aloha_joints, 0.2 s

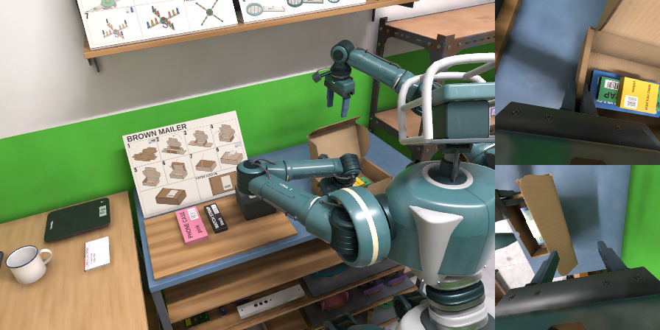R joints 114 -4 -87 32 99 -107 -60, 581 -30 1052, 9 0 -100, 99 13 9, 74. L joints 92 31 -97 129 -122 92 -74, 409 87 820, 50 6 -87, 13 -99 0, 9. Torso joints 251. Base. Camera -502 587 1630, 81 -20 -54, -29 -95 -8
[1.603, 0.543, -1.700, 2.244, -2.125, 1.606, -1.293, 0.08, 1.983, -0.069, -1.524, 0.550, 1.725, -1.861, -1.053, 0.67, 0.251, 0.000, 0.000, 0.000]

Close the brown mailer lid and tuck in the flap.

[1.592, 0.546, -1.713, 2.242, -2.140, 1.592, -1.299, 0.00, 1.984, -0.071, -1.526, 0.544, 1.720, -1.855, -1.056, 0.67, 0.251, 0.000, 0.000, 0.000]
